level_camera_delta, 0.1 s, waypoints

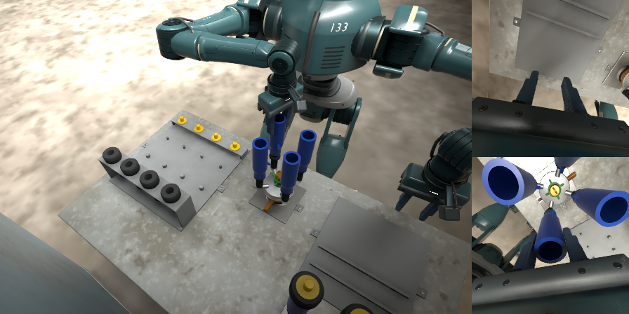R 89 539 553, 0 100 0, -81 0 -58, 43. L 376 587 309, -1 100 -1, -86 0 51, 40. Base. Camera 1537, -4 77 64, 100 5 0

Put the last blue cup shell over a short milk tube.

R500509500500500500495 L499500500500500500500 B501500500
